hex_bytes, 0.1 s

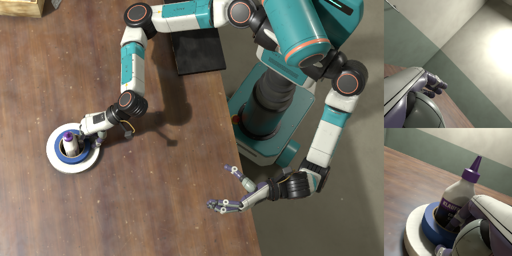R -174 1926 619, -21 91 -35, -97 -24 -5, 4, tips 15 31 121, 16 69 122, 7 32 73, -8 29 69, -17 31 59. L 216 1658 423, -90 4 43, 44 8 90, 93, tips 15 10 122, 21 -103 119, 4 -105 123, -13 -106 119, -28 -102 98. Camera 1967, 8 94 33, 100 -8 0

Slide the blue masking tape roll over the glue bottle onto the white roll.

800800800800800800E778008008008008008008008008008008008007F480B841800800800800800800000800800800800800800800800800800800800800800800
